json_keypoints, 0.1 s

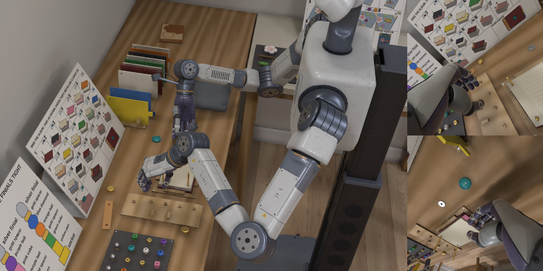R 489 -57 73, -12 95 -29, 2 -29 -96, 11, tips 16 34 125, 25 59 125, 4 60 125, -13 60 122, -27 56 109. L 498 201 95, 0 0 -100, -100 0 0, 31, tips 15 -24 125, 21 -70 126, 4 -70 126, -12 -70 122, -28 -72 110. Base. Camera 230 1342 1325, 9 -75 -66, -98 -17 6
{"right": {"points": [502.8, -171.0, 108.2, 488.6, -52.6, 88.0, 489.1, -61.4, 58.8], "thumb": [16.2, 33.7, 124.6], "index": [25.4, 58.6, 125.2], "middle": [4.1, 59.8, 125.3], "ring": [-12.6, 59.9, 122.0], "little": [-27.3, 56.4, 108.5]}, "left": {"points": [498.2, 201.4, 215.5, 472.6, 201.3, 95.5, 523.6, 201.4, 95.5], "thumb": [14.7, -23.9, 124.6], "index": [21.0, -70.0, 125.6], "middle": [4.2, -69.9, 125.8], "ring": [-12.4, -70.4, 121.6], "little": [-27.6, -72.4, 109.6]}, "base": [0.0, 0.0, 0.000]}

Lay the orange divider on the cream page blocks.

{"right": {"points": [487.9, -218.1, 122.5, 490.2, -98.3, 106.0, 494.3, -105.9, 77.9], "thumb": [15.2, 34.7, 124.5], "index": [22.8, 58.8, 125.2], "middle": [4.1, 58.8, 125.3], "ring": [-12.6, 60.0, 122.0], "little": [-28.1, 61.5, 108.5]}, "left": {"points": [498.0, 201.1, 215.2, 472.4, 201.1, 95.3, 523.4, 201.1, 95.2], "thumb": [14.7, -23.7, 124.6], "index": [20.9, -69.4, 125.7], "middle": [4.2, -69.8, 125.9], "ring": [-12.4, -70.4, 121.7], "little": [-27.5, -72.2, 109.6]}, "base": [0.0, 0.1, 0.000]}
